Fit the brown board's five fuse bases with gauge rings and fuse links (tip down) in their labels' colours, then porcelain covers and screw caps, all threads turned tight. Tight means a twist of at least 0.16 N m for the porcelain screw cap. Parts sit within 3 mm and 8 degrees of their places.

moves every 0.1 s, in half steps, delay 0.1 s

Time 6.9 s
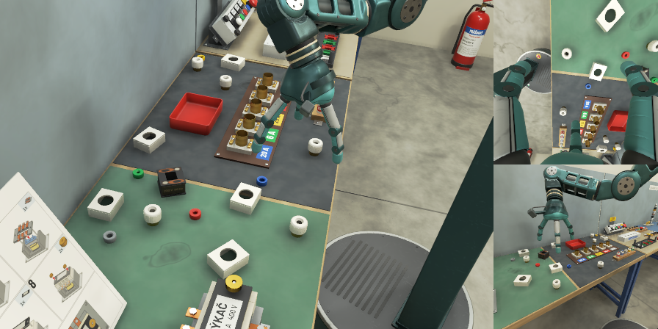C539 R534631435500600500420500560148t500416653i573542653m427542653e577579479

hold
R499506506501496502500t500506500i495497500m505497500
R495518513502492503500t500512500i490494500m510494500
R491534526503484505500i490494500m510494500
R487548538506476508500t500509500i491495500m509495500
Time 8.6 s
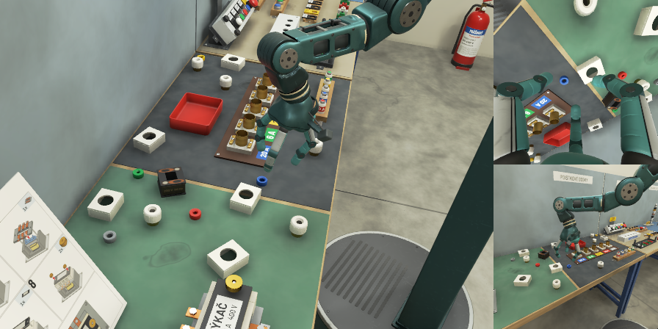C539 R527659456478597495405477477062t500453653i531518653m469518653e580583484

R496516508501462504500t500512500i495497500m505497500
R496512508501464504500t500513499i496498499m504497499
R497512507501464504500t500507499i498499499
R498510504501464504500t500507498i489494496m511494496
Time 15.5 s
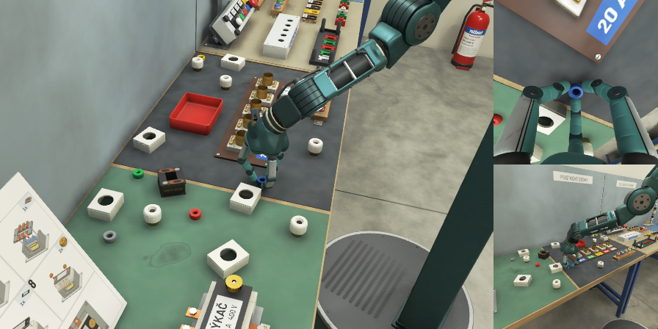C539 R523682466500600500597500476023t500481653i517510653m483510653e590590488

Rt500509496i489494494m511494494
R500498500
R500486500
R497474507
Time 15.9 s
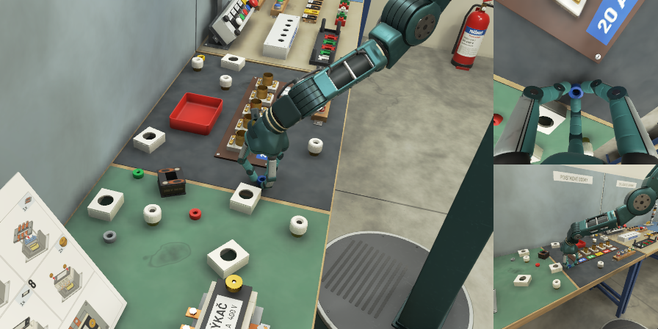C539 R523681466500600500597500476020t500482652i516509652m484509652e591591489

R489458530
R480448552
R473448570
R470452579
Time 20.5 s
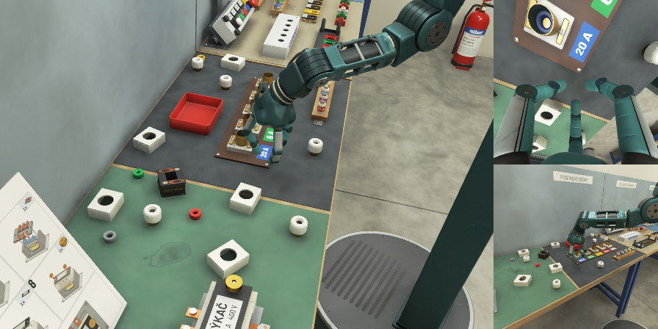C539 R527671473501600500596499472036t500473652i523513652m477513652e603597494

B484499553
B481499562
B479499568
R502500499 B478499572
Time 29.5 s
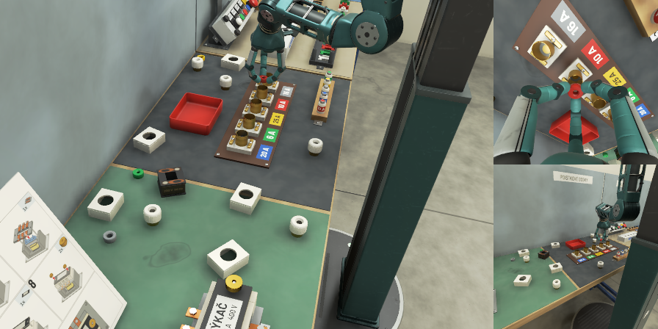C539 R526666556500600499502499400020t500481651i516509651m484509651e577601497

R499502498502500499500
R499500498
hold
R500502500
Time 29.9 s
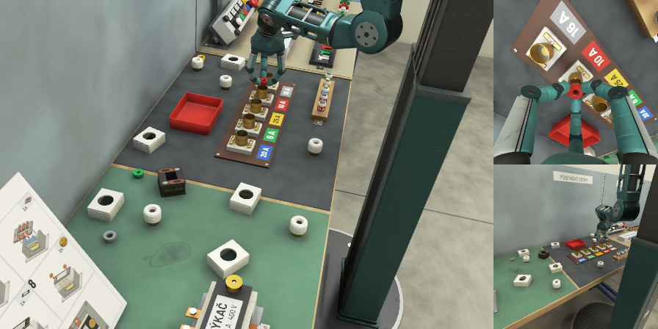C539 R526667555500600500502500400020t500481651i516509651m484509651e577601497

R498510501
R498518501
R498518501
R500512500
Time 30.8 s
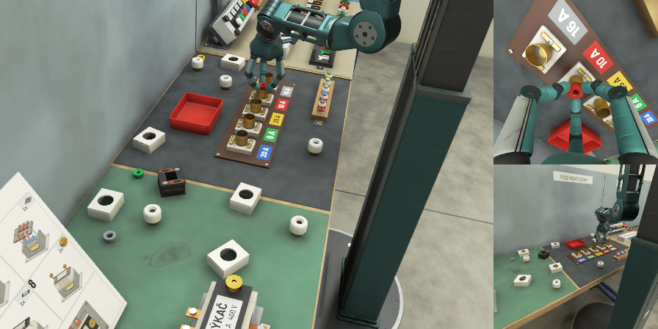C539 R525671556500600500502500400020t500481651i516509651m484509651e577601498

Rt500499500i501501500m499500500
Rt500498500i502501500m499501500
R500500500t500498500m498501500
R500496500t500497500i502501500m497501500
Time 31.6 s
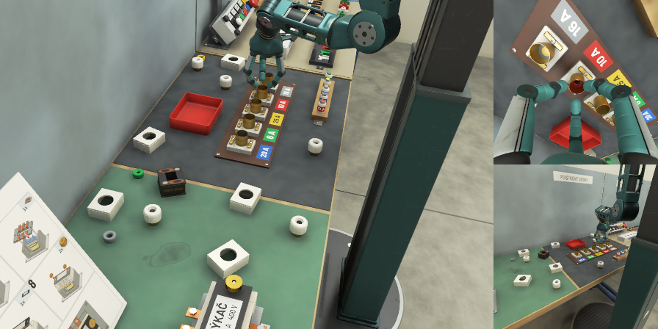C539 R524667557500600500503500400033t500475652i521512651m479512651e575601499

R453438566498494501500
R449440571500494500500t500499500
R449440574500494500500
R449442574500494500500
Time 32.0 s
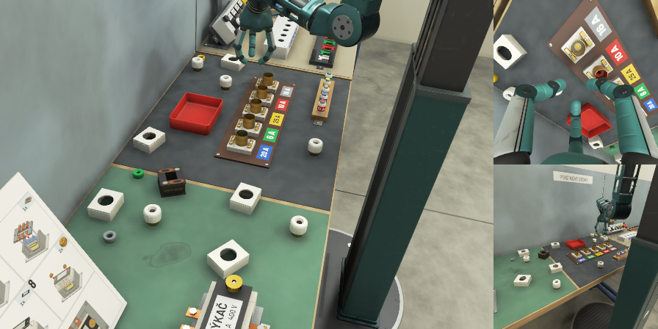C539 R514654572500600500507500400037t500473652i523514652m477513652e562601511

R449444574500492500500
R449444574500492500500
R450444576500494500500
R447446575500494500500
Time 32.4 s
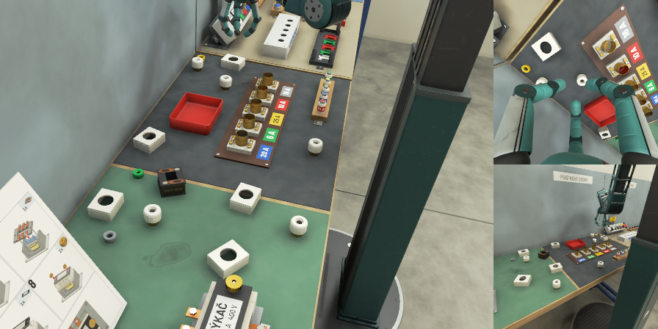C539 R503641588500600500512500401038t500472652i523514652m477513652e548596526

R447448575500494500500
R449452574501494502500
R455464565501494502500
R465480551500494500500
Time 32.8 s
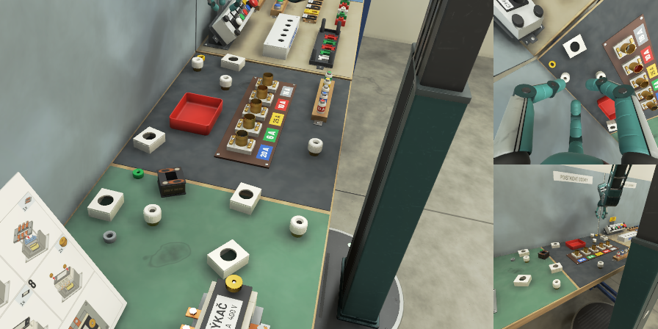C539 R492630604500600499517499401038t500472652i523514652m477513652e536587541

R479498529
R492510510
R498510501
hold
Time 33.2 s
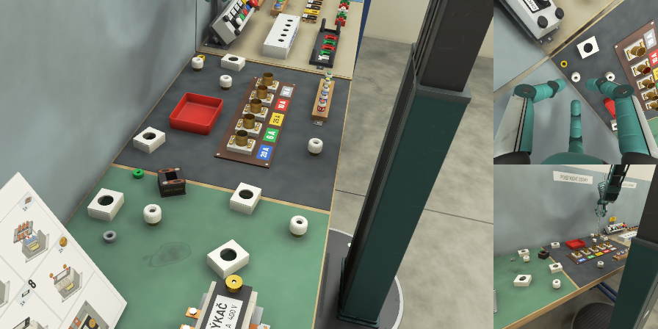C539 R488630610500600499519499402038t500472652i523514652m477513652e534583544

hold
hold
R500502500
R500506500e502508499
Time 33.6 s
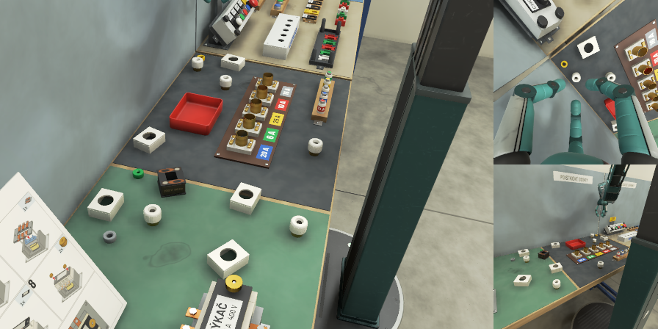C539 R488631610500600499519499402038t500472652i523514652m477513652e534584544

R500518500e502518499
R500530500e500530500
R500540500e502540499
R500548500e502544499
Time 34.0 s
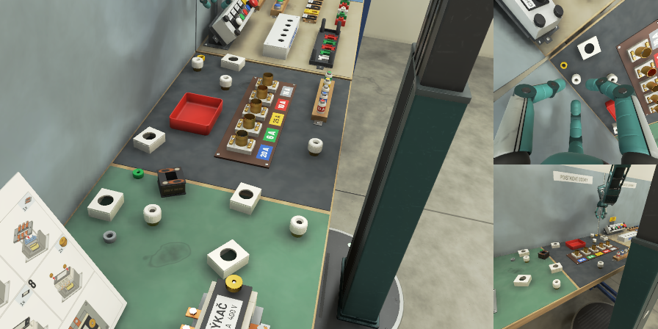C539 R488637610500600499519499402038t500472652i523514652m477513652e534590544

R500552500e502544499
R500548500e502544499
R500542500e502544499
R500540500e500544500
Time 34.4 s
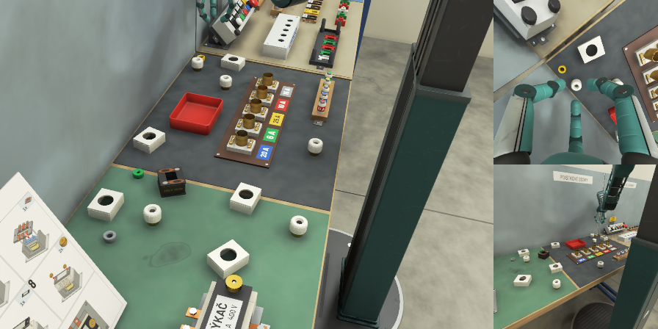C539 R488648610500600499519499402038t500472652i523514652m477513652e534599544

R500544500e502544499
R500544500e502544499
R500540500e500542500
R500540500e500542500
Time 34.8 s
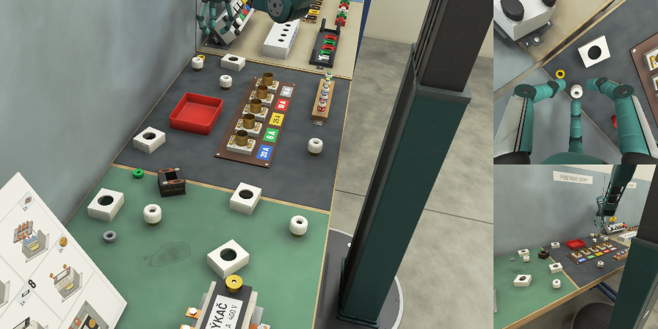C539 R488658610500600499519499402038t500472652i523514652m477513652e534609544

R500542500e500542500
R500542500e502542499
R500542500e502542499
R500540500e500542500
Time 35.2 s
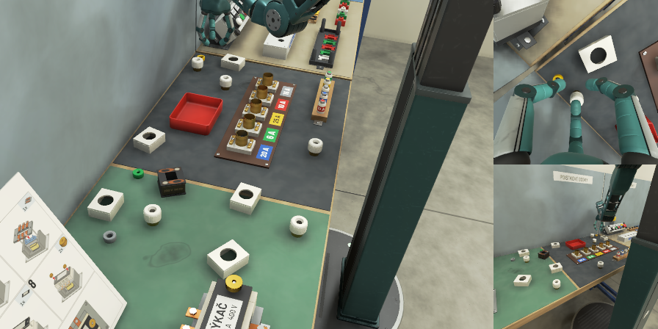C539 R488667610500600499519499402038t500472652i523514652m477513652e534618544

R500532500e500542500
R500520500e500534500
R500510500
hold
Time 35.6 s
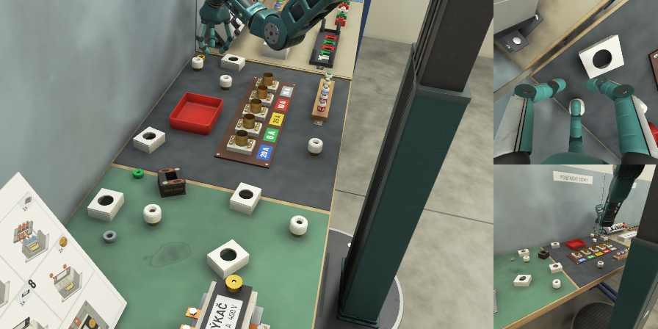C539 R488672610500600499519499402038t500472652i523514652m477513652e534625544

hold
hold
hold
R495496503501500502500
R491490508503500505500
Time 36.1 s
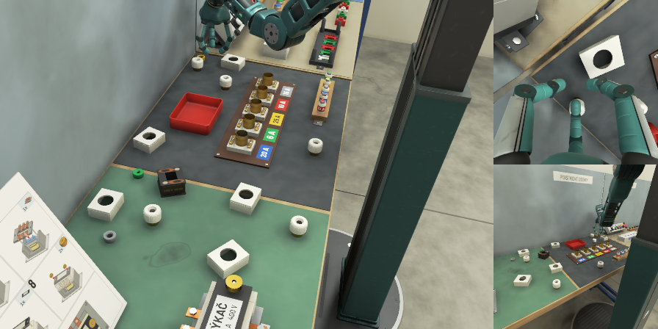C539 R487672610499600500519500402038t500472652i523514652m477513652e534625544

R485492517503500508500
R484498519503500508500
R489506512
R496510505501498502500
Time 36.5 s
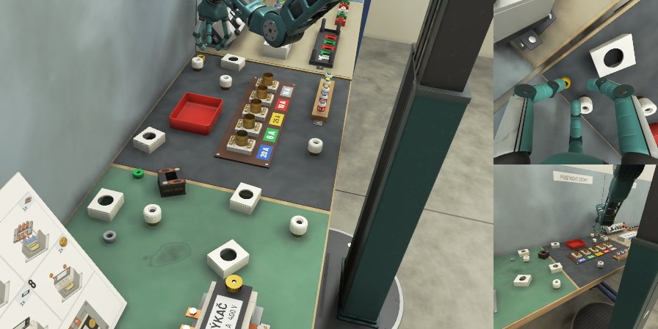C539 R484671614495600501519502402038t500472652i523514652m477513652e533623546

hold
hold
hold
R493510505
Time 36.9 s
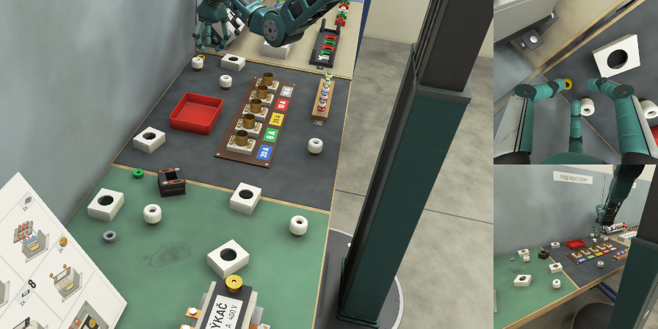C539 R484672614494600502520503402038t500472652i523514652m477513652e533623546

R485520510500502500500
R484530511
R488536511501502502500
R495536506
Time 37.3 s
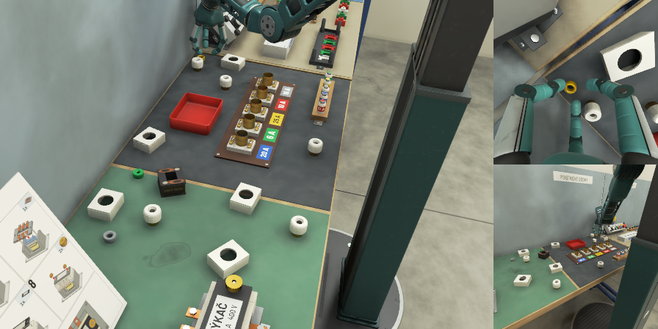C539 R481678616494600502518503402038t500472652i523514652m477513652e531621548

R498530501
R500522500
R500512500m499501500
R500506500
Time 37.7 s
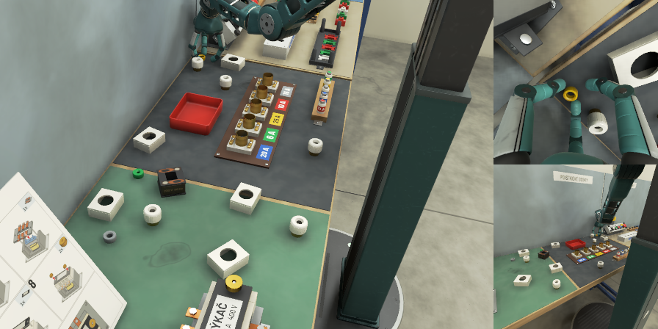C539 R481682616494600502518503402038t500472652i523514652m477514652e531620548

hold
Ri501501501
hold
Rt500502500i499500501m502499500
Rt500508500i494497501m507496500
Rt500511500i491495500m510494500
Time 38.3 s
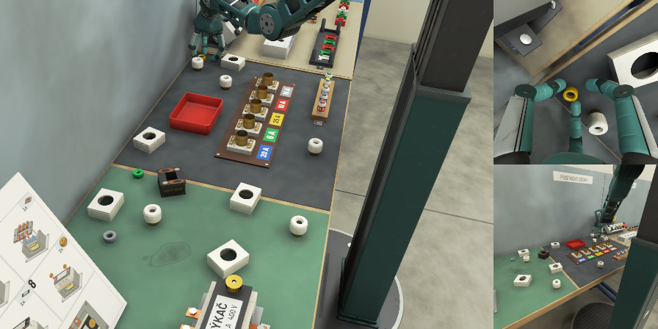C539 R481682616494600502518503402035t500475652i523513652m477513652e531620548

Rt500502499i497498499m503498499
Rt500504498i495497498m506496497
Rt500506496i493496496m510494494
R502502499t500508497
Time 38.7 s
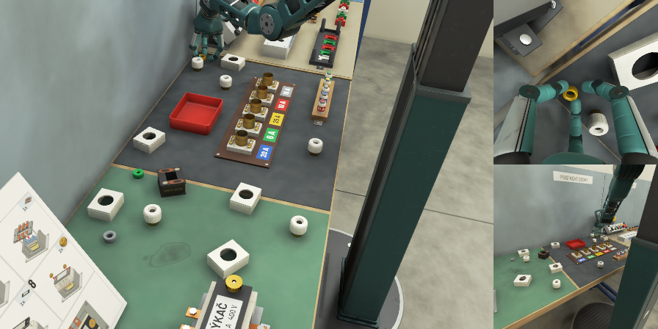C539 R481683616494600502518503402024t500478652i515509650m481511652e531621548

R508502497t500508497i494496497m510494496
R512500496t500508497
R512500496
R511502498
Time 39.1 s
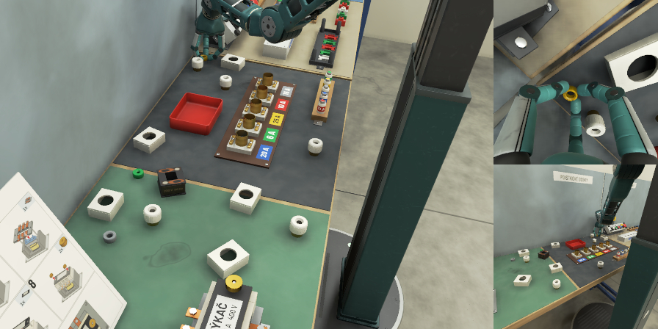C539 R483683616493600502518503402019t500479652i510505648m481511652e532622547

hold
hold
hold
R500500500500498500500t500504499m505497498
Rt500499500m501500500
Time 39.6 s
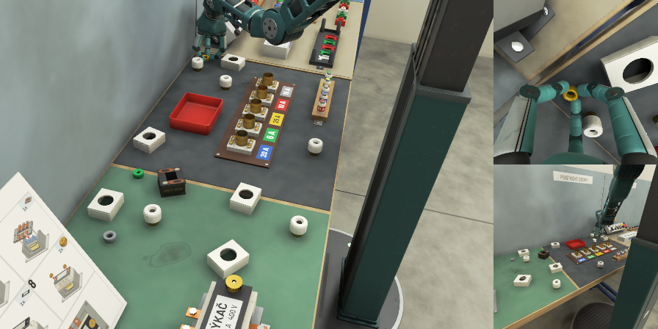C539 R484683616494600502518503402019t500479652i509505648m481511652e533623546

Ri501501500m499500500
R500502500500502500500t500499500i502501500m499501500
R500500500t500498500i503502501m498501500
R497498499t500497500m497501500
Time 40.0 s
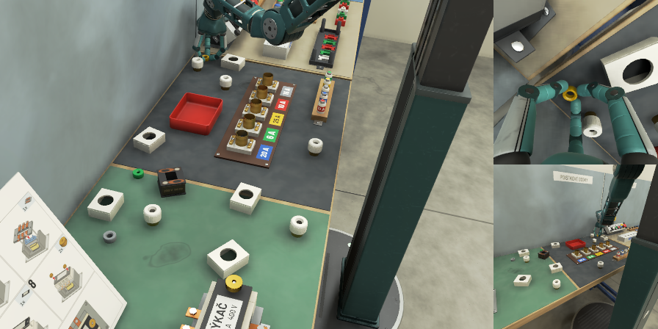C539 R484683616493600502518503402022t500477652i510506648m480512652e533623546

R489500502497500499500t500496500i503502501m497502500
R483502507t500498500i506503501m498501500
R487502506i507504502
hold
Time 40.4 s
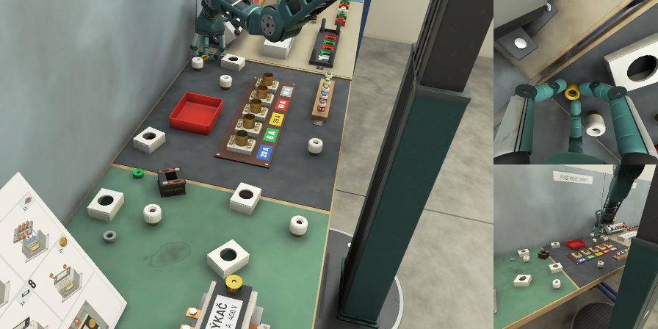C539 R481683616494600501518502402030t500474652i515509649m477513652e531620548

hold
R499498498
R499496498
R500496500t500499500i502501500
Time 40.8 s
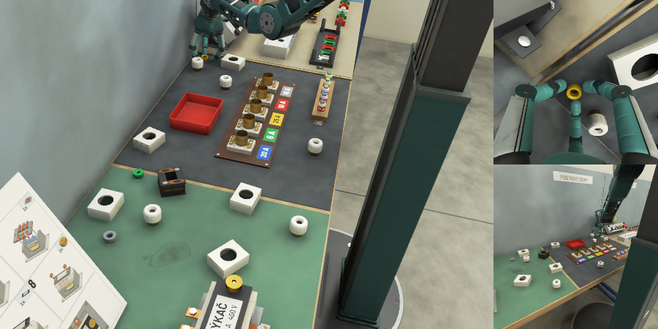C539 R481683616494600501518502402033t500474652i519511650m477513652e531620548

R500498500i503502501m499500500
Ri504502502
hold
Rt500502500i501500501m502499500
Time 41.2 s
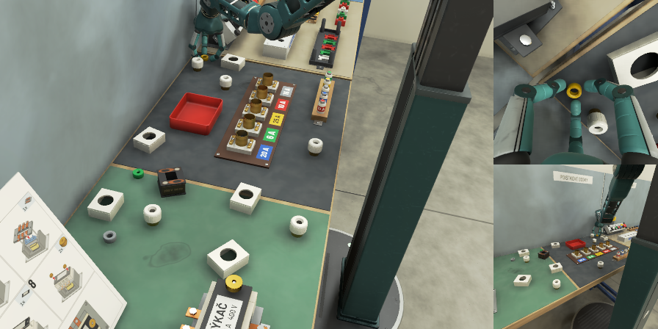C539 R481682616494600501518502402037t500473652i522513652m476514652e531620548

Rt500507501i495497501m507496501
Ri496498500m505497500
Rt500503499i495497498m505497498
Rt500507497i489494496m510494496
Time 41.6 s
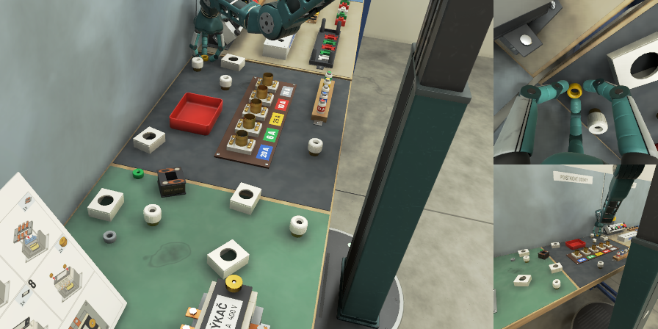C539 R481682616494600501518502402026t500479653i519511652m482511652e531620548

Rt500509496i487493495m512493495
Rt500506498i493496498m506496498
R506500498i495497498
R511500498
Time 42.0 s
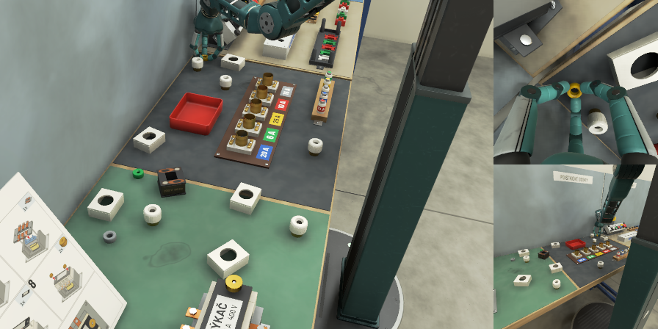C539 R482682616494600501518502402021t500480652i515509651m484509652e531620548

R512500496
R511500498
hold
hold
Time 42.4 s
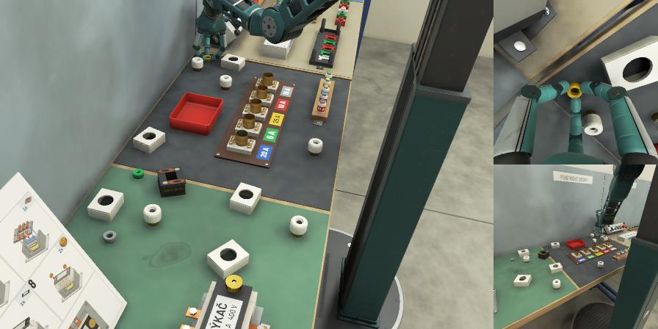C539 R484682616494600501518502402021t500480652i515509651m484509652e533622547

hold
R500500500500498500500t500503499i498498499m503498499
Rt500501500i499500500m501500500
Rt500499500i501500500m499500500
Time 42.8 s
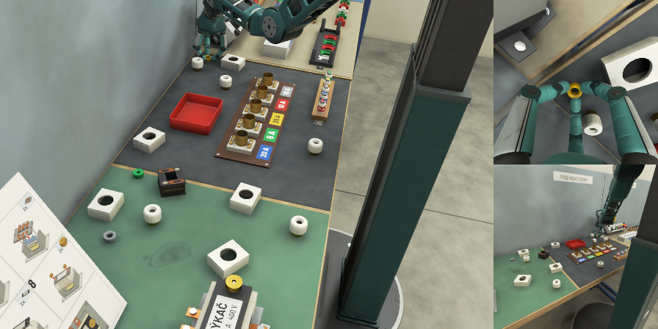C539 R484682616494600501519502402022t500479652i515509651m483510652e533622547

Rt500498500i502501500m499501500
Rt500498500i502501500m498501500
R500498500501502497500t500497500i503502500m497501500
R498502501499502491500t500497500i504503500m496502500
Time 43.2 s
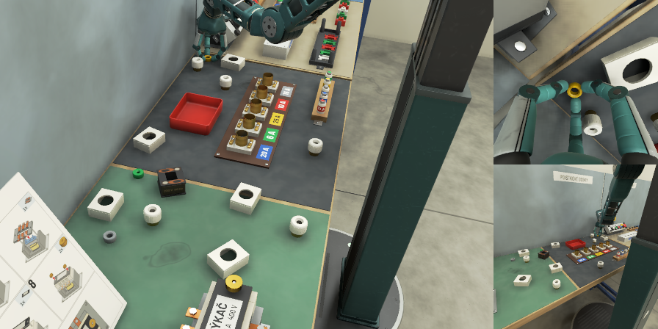C539 R484682616495600501519502402027t500477652i517510651m481511652e532622547

R495504503498500487500i505503501m496502500
Rt500498500
R497500499i503502501
hold
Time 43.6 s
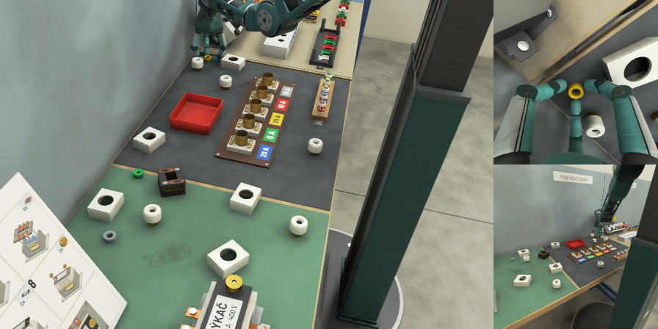C539 R483683616500600500519500402035t500474652i522513652m478513652e529619549

Rm499501500
Rt500502500i498499500m502499500
Rt500508500i493496500m507496500
Rt500501500i498499500m501499500
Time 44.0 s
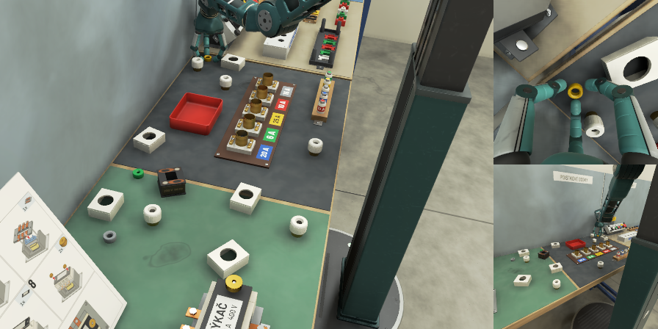C539 R483683616500600500519500402031t500476652i521512652m479512652e529619549

Rt500505499i494496498m506497498
Rt500508497i489494495m510494495
Rt500510496i489493495m511493495
Rt500508497
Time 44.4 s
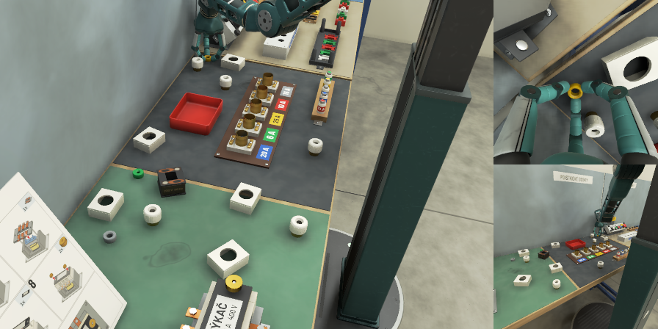C539 R483683616500600500519500402021t500480652i516509651m484509651e529619549

hold
R500498500
R500486500
R500470500
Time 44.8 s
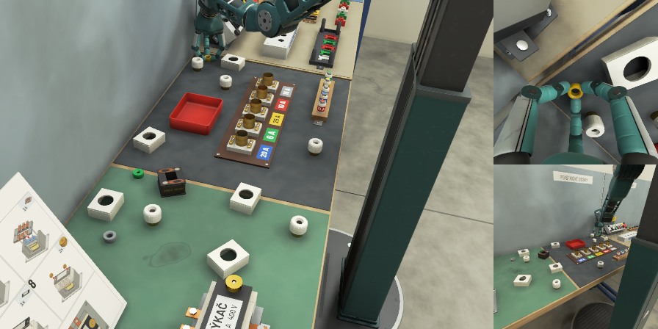C539 R483682616500600500519500402021t500481651i516509651m484509651e530619549

R503454493
R508444483
R521452456500502500500
R534468430
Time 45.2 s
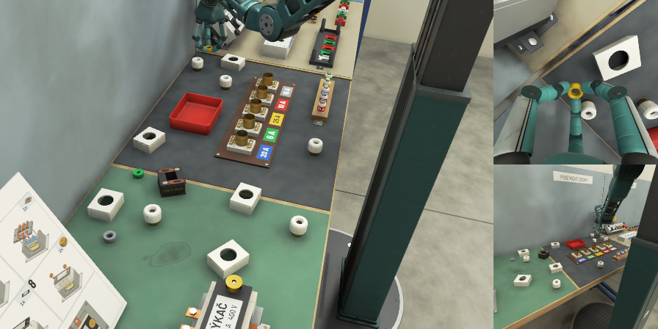C539 R485671612500600501518501402021t500481651i516509651m484509651e532623545

R542478413499504498500
R545482406
R545486403497502499500
R546488405497502499500
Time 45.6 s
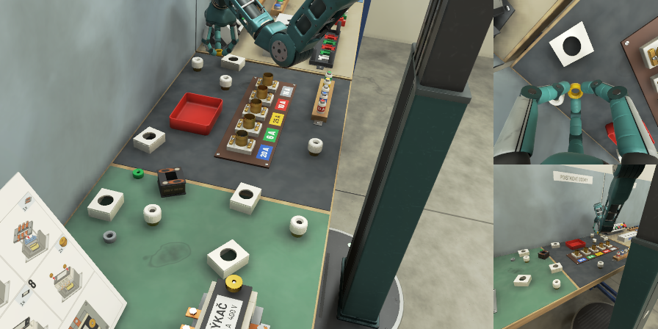C539 R495667592500600501516501401021t500481651i516509651m484509651e541634531

R546490405499504498500
R545490403499504498500
R546492405
R546492405497504499500
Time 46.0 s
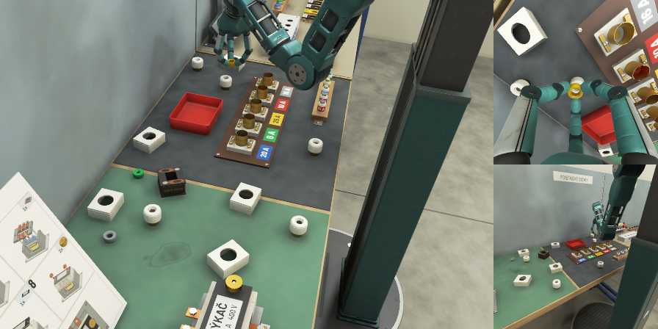C539 R505664571500600501514501401021t500481651i516509651m484509651e552640517

R546494405
R545496403499504498500
R545498406
R543500410497502499500
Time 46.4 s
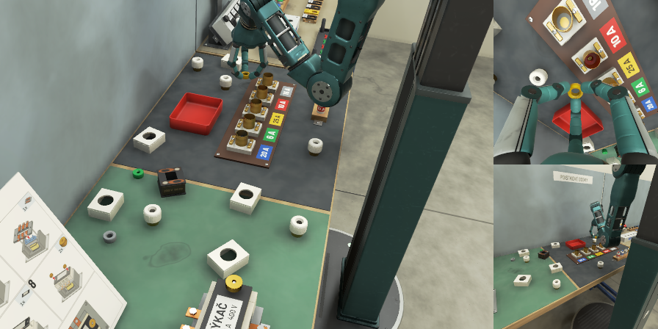C539 R515663550500600501511501401021t500481651i516509651m484509651e565642506

R536506425497502499500
R528512442499502498500
R516518467
R504518488
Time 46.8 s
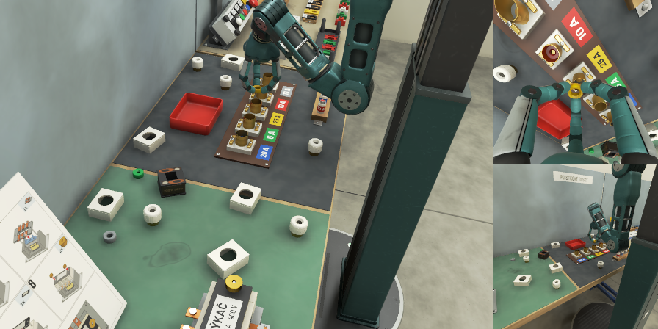C539 R521665537500600500510500401021t500481651i516509651m484509651e576642502

R501512497
hold
R500502500
hold
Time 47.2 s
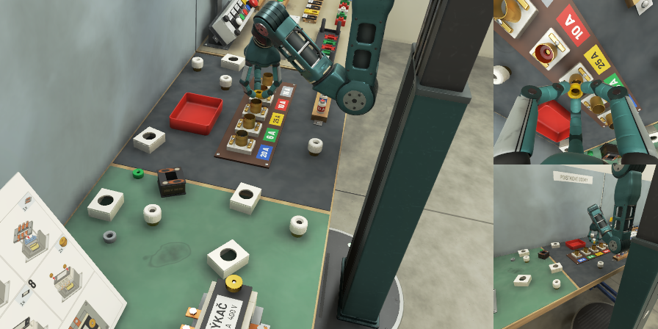C539 R521667537501600500510500401021t500481651i516509651m484509651e577642501

hold
R498506497
R495512493501500502500
R497516495
R499516498
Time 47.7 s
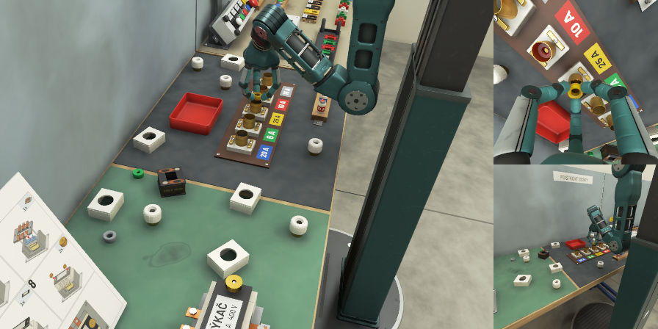C539 R521669536500600500510500401021t500481651i516509651m484509651e579642501

R499512498
R499508498
hold
hold
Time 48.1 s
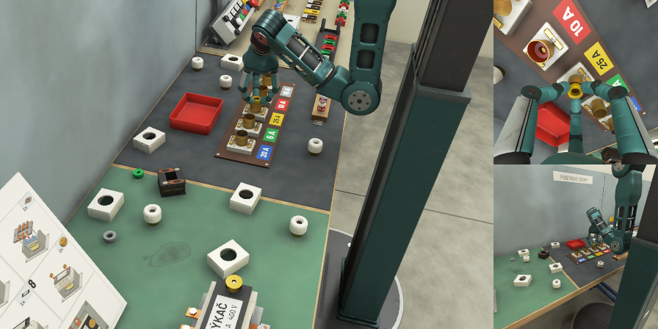C539 R521671536500600500510500401021t500481651i516509651m484509651e580642501

hold
Rt500503498i496498498m504498498
R501500502500498500500t500499500i499500500m501500500
Ri501500500m499500500
R500498500500502500500t500499500i501501500m499501500
Rt500498500i502501500m498501500
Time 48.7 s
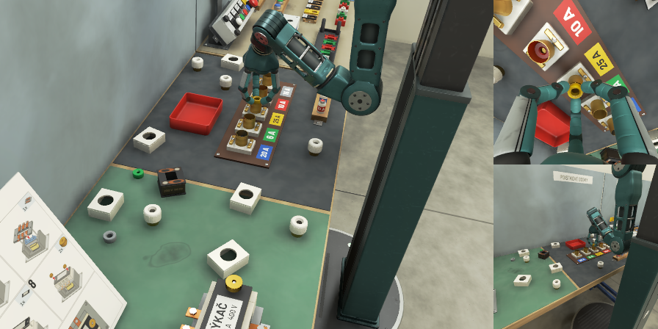C539 R521671536500600500511500401023t500479652i517510651m483510651e580642501

R500496500t500497500i502501500m498501500
R501486504t500497500i503502500m497502500
R501476516t500497500i504502500
R504472548i504502501m497502501
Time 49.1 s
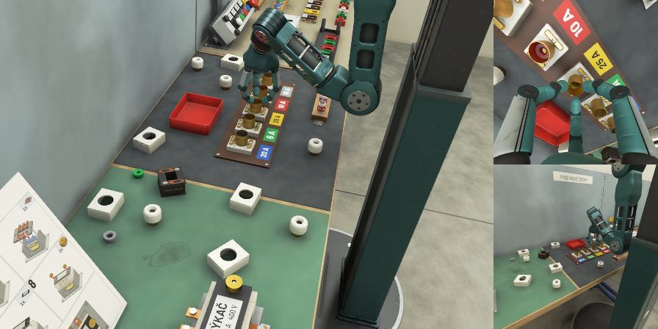C539 R521669537500600500510500400029t500476652i519511651m480511651e578642501

R508474582t500498501
R509478601i502501501m498501501
R510484607500498500500
R513488610
